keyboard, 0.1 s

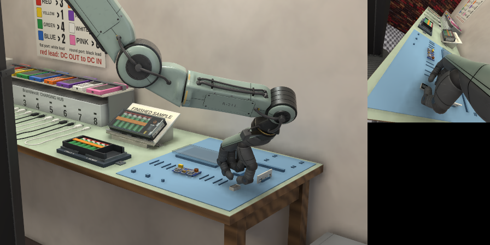R 134 576 1444, -2 100 2, -59 -2 81, 6, tips 22 38 129, 24 75 130, 8 52 90, -14 49 80. Camera 596, 0 28 96, 100 0 0

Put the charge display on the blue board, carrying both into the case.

> a1 f5 s1
